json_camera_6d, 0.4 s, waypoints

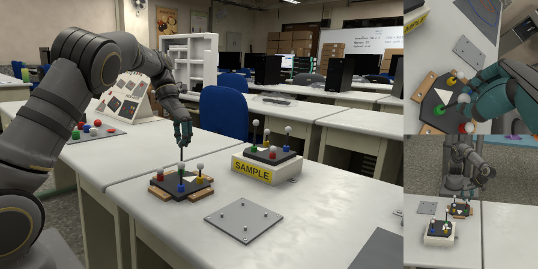R -53 19 724, -2 96 29, 56 25 -79, 12, tips 12 27 104, 18 52 105, 3 50 105. Base. Camera 326, 2 -96 -28
{"arm": {"position": [-0.053, 0.019, 0.724], "rotation": [0.828, -0.146, 0.542, 0.561, 0.253, -0.788], "gripper": 0.012, "thumb": [0.012, 0.027, 0.104], "index": [0.018, 0.052, 0.105], "middle": [0.003, 0.050, 0.105]}, "base": [0.000, 0.000, 0.000]}

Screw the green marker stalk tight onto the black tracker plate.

{"arm": {"position": [-0.053, 0.019, 0.724], "rotation": [0.892, -0.106, 0.440, 0.452, 0.255, -0.855], "gripper": 0.017, "thumb": [0.013, 0.024, 0.104], "index": [0.018, 0.056, 0.106], "middle": [0.003, 0.054, 0.105]}, "base": [0.000, 0.000, 0.000]}
